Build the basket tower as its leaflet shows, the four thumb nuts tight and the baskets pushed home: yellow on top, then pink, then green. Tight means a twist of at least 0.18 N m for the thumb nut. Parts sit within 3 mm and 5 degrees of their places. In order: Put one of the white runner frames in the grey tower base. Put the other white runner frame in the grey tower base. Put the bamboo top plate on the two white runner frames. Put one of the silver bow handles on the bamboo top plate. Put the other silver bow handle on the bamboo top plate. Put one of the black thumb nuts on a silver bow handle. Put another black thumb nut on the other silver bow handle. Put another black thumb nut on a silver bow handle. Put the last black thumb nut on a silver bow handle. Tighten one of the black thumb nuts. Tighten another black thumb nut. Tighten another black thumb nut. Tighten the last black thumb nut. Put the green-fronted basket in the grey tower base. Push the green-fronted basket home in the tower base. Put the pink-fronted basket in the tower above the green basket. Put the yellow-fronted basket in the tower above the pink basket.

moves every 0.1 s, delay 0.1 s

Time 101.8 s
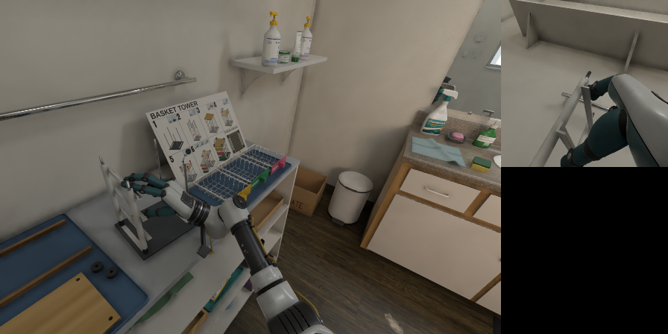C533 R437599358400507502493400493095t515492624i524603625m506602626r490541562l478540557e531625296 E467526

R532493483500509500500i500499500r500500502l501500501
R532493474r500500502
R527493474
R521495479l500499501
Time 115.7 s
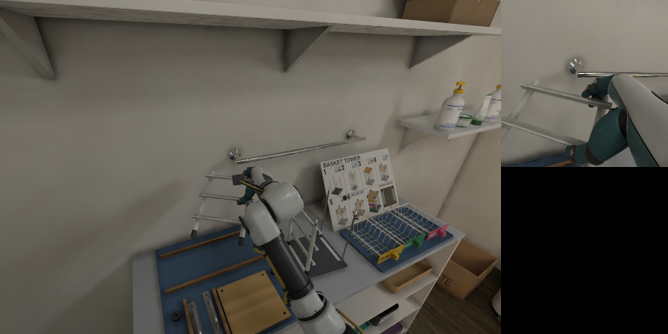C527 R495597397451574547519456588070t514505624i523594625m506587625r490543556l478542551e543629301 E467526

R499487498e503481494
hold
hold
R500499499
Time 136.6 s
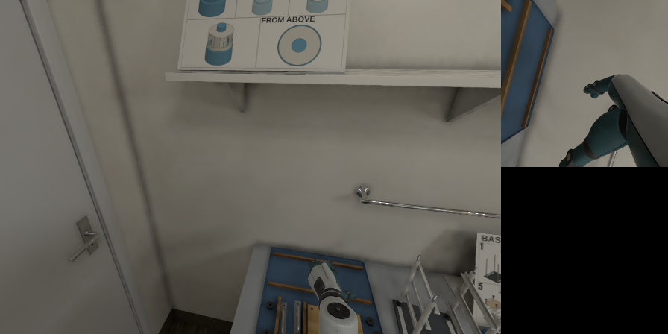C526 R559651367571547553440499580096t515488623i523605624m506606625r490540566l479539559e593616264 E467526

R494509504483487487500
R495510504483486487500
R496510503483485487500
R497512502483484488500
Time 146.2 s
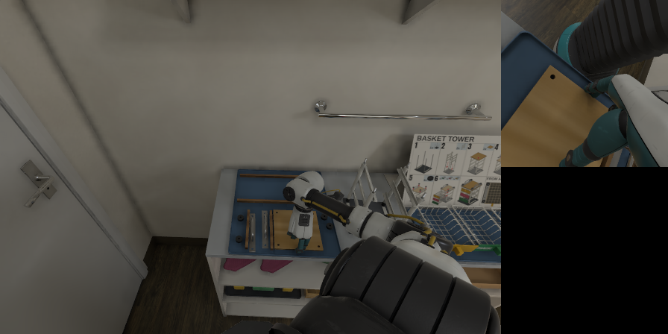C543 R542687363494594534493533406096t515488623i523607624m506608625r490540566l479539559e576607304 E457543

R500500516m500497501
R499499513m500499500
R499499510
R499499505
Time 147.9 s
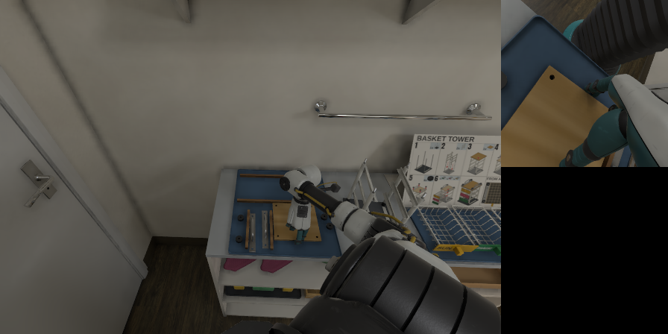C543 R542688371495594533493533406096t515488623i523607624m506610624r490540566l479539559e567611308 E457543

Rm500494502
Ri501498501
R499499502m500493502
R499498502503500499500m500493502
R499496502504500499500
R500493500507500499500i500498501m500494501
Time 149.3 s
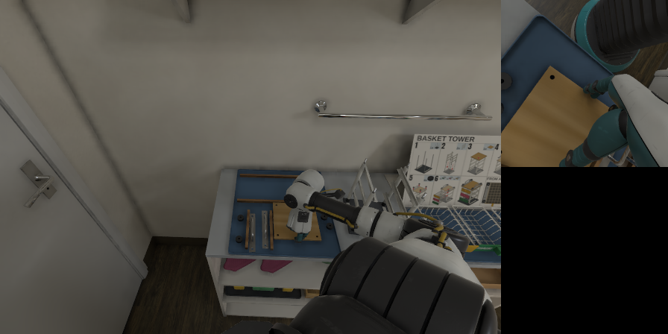C543 R542682370499583555493555417096t515488623i524605625m506606625r490540566l479539559e582602302 E457543

R498493496509501499500m500498500
R498494496507500499500m500503500
R498495497505500499500m500504499
hold
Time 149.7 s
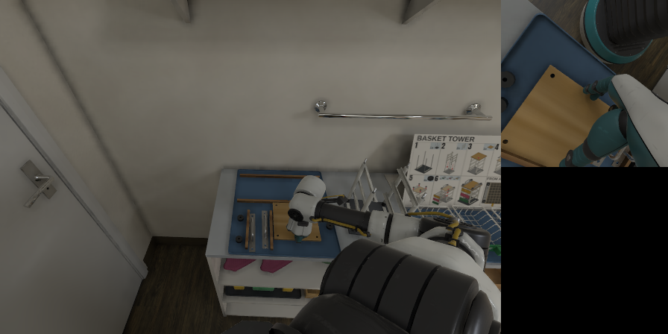C543 R542679369500576565493565424096t515488623i524604625m506603626r490540566l479539559e586598300 E457543

R499498499501500500500m500502500
hold
hold
R499501501495500501500
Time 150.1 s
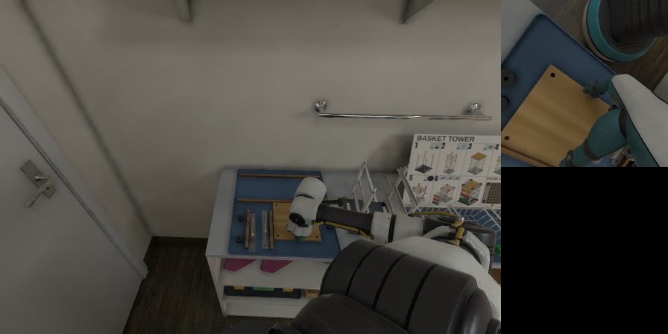C543 R542679369500574567494567426096t515488623i524604625m506606625r490540566l479539559e587597300 E457543

R500503502491500502500
R500505503487499503500
R500506503485498503500
R500506503484498503500
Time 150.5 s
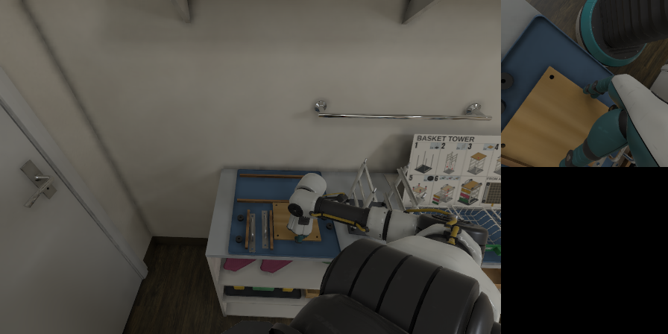C543 R542681369498581559492558419096t515488623i524604625m506606626r490540566l479539559e585598302 E457543

R500506503484499503500
R500507503484499503500
R500508503485499503500
R499509503487499502500
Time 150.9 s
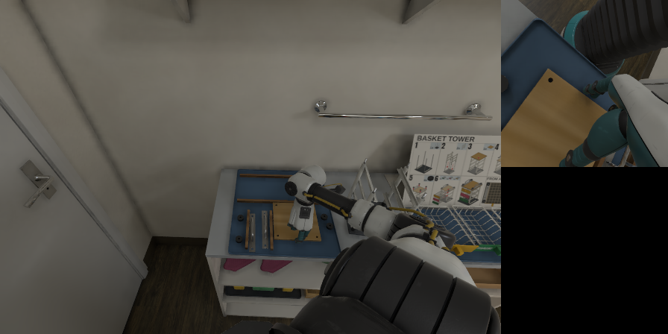C543 R542684370493592539492538408096t515488623i524604625m506606626r490540566l479539559e575605306 E457543

R499509502490499502500
R498507501494499501500
R499504501
R500501502
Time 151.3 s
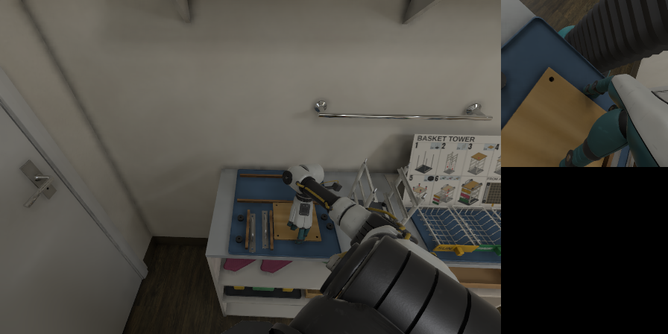C543 R542689370489596524492524403096t515488623i524604625m506606626r490540566l479539559e564611310 E457543

R501499503
R500499504
R500499504i500501500
hold
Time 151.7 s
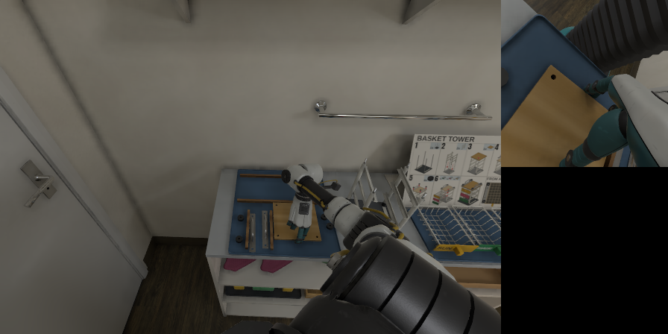C543 R542689372489596524493523403096t515488623i524606624m506608625r490540566l479539559e561612312 E457543

Rm501497500
hold
Rm501496501
R499498501i500497501m501496501
Rm501495501
Ri500496502
Rm500494501
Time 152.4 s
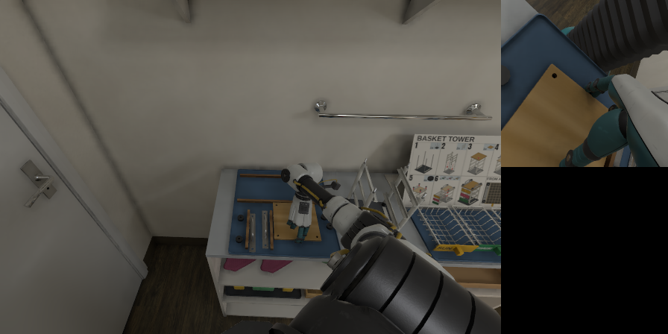C543 R542689372489597524493523403096t515488623i524608623m506608625r490540566l479539559e561612312 E457543

R499498502i500495502
R499498502502500500500
R499497502503500500500m500494501
R500496501504501500500
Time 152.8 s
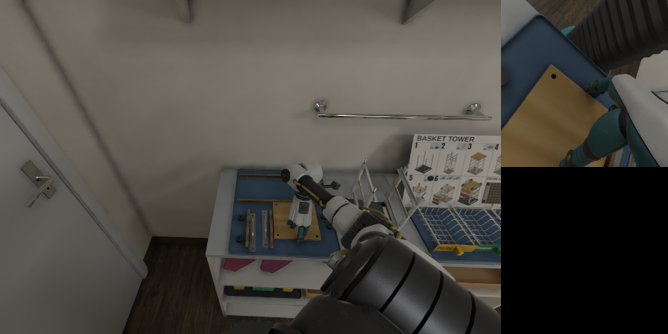C543 R542689373489596524493524403096t515488623i524606624m506607625r490540566l479539559e561612312 E457543

R500495501505501499500i499496501
R499494501505501499500
R499494500505501499500
R499494500505501500500
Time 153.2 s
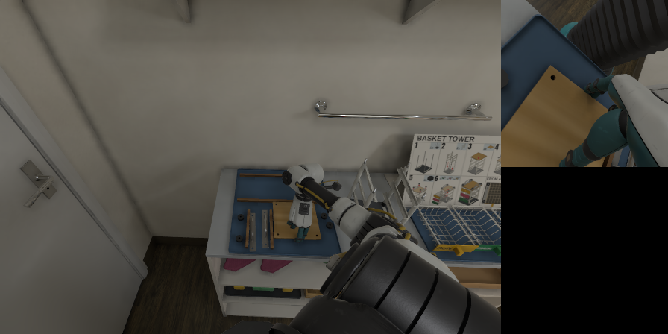C543 R542688372490595530492529405096t515488623i523606624m506606625r490540566l479539559e565611310 E457543

R499494500505500500500
R499494500505500499500
R499495500505501499500i500497501
R499494500505501499500
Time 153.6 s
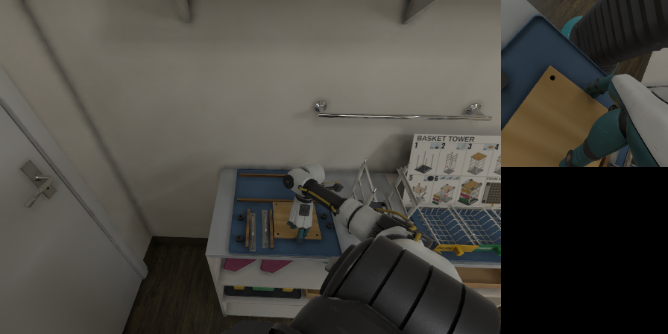C543 R542687372491593535492535407096t515488623i523605624m506606625r490540566l479539559e570609308 E457543

R499494500505501499500m500496501
R499494500505500500500
R499495500504500500500
R498496500503500500500
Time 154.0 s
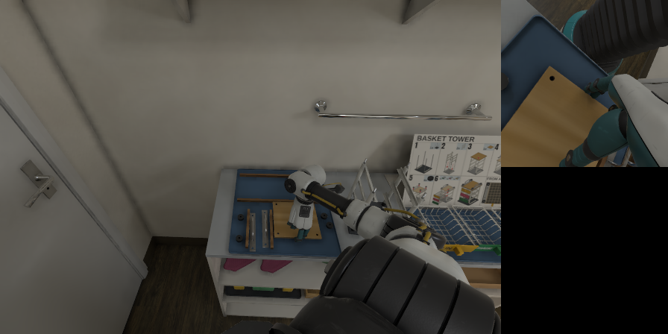C543 R542685372492591541491540409096t515488623i524606624m506606625r490540566l479539559e574606307 E457543

R498497500i500495501
hold
Ri500494501
Ri500493502
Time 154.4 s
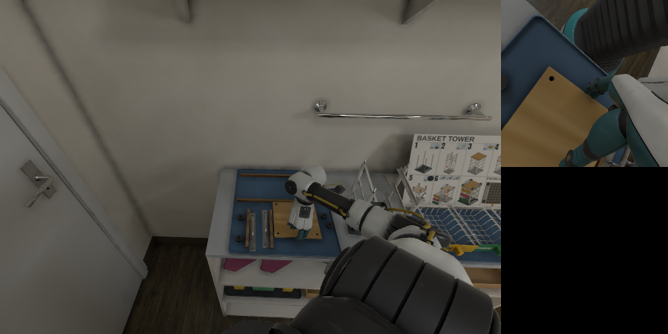C543 R542685371492590542491541409096t515488623i524604624m507605626r490540566l479539559e576605306 E457543

Ri500492503m499497500
R499497501503501499500i499490503
R499495501505501499500m499498500
R499494501507501498500i499490502
R499493500508501498500i499491502
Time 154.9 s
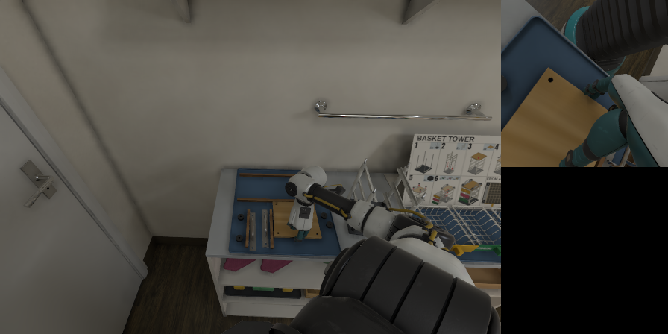C543 R542684371493589544491544410096t515488623i524602625m506604625r490540566l479539559e577604305 E457543

R499493498509501498500m501500500
R498492498509501499500i500491502m501502500
R498492498509500499500i500491502
R498493498510500499500m500502500
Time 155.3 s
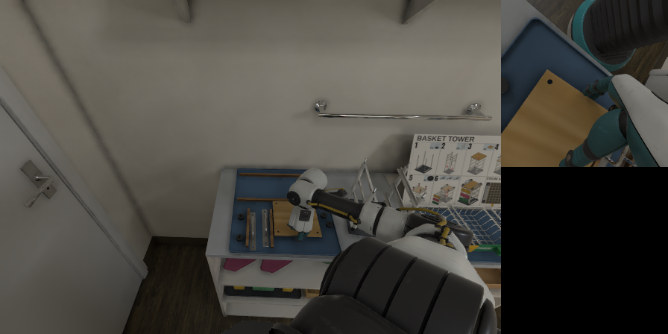C543 R543682371496584554491553416096t515488623i523601626m506604626r490540566l479539559e582600304 E457543

R498493498510500498500
R498493498509501498500
R498493498509501498500
R498494498509500499500
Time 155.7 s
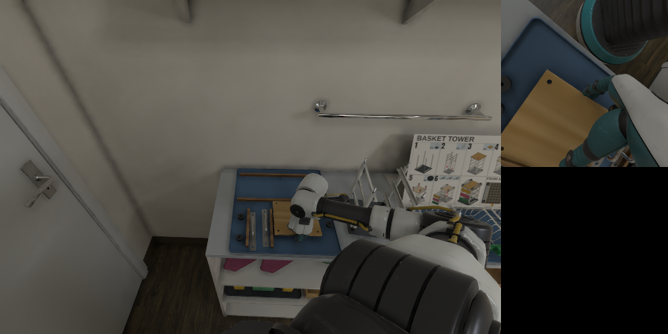C543 R542679370499577563491563423096t515488623i523600626m506606626r490540566l479539559e587595302 E457543

R498494498510500499500
R498494498510500498500
R497494497509500498500
R497494497509500499500
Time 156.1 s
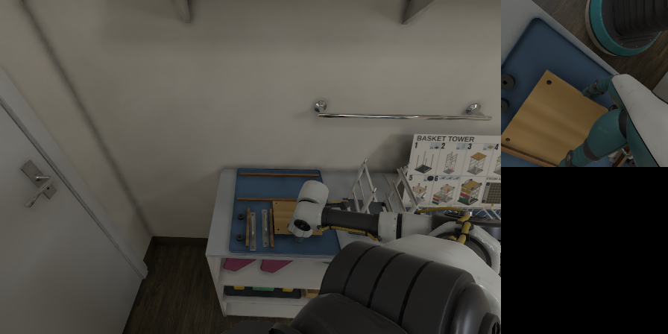C543 R542677369501569572492572431096t515488623i523600626m506606626r490540566l479539559e590593300 E457543

R497494497509500499500
R498495497509500499500
R498495498508500499500
R498496499506500499500
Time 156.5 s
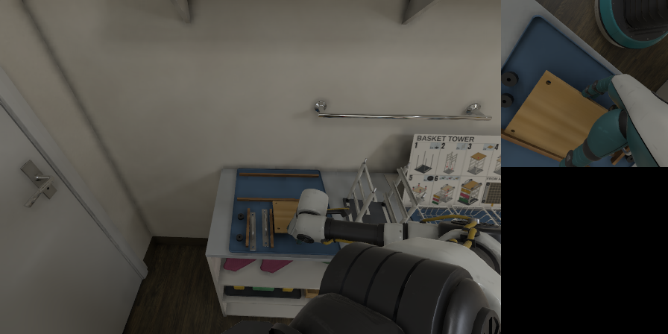C543 R542675367502561579493579439096t515488623i523598626m506606626r490540566l479539559e592594296 E457543

R497497500504500499500
Ri500495501
hold
Ri500496501
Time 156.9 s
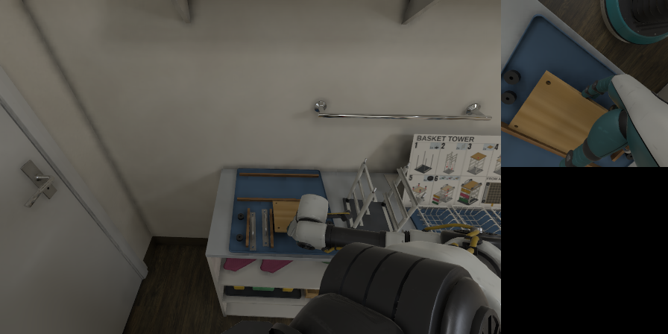C543 R542675367503557582494582444096t515488623i523598626m506606626r490540566l479539559e592595293 E457543

hold
R498498501502500500500
R498498500503500500500i499496501
R498497499505499500500
R498497498508499500500
